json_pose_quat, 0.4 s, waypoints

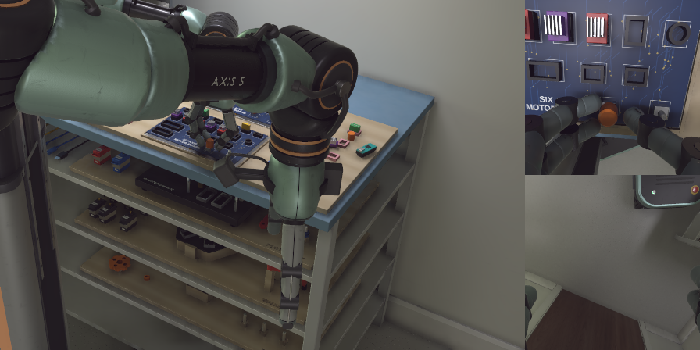R 327 -370 1069, 0 0 -100, 0 100 0, 126, tips 0 -75 146, 12 74 147, -12 74 147. L 214 286 829, -3 4 -100, 87 -49 -5, 19, tips 0 18 146, 12 -18 146, -12 -17 146. Base. Camera 266 -969 1584, 4 83 -55, 100 0 6
{"right": {"position": [0.327, -0.370, 1.069], "rotation": [0.001, 0.000, -1.000, -0.001], "gripper": 0.126, "thumb": [0.000, -0.075, 0.146], "index": [0.012, 0.074, 0.147], "middle": [-0.012, 0.074, 0.147]}, "left": {"position": [0.214, 0.286, 0.829], "rotation": [0.026, -0.864, -0.502, 0.005], "gripper": 0.019, "thumb": [0.000, 0.018, 0.146], "index": [0.012, -0.018, 0.146], "middle": [-0.012, -0.017, 0.146]}, "base": [0.000, 0.000, 0.000]}

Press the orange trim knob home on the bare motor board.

{"left": {"position": [0.212, 0.287, 0.839], "middle": [-0.012, -0.018, 0.146]}}
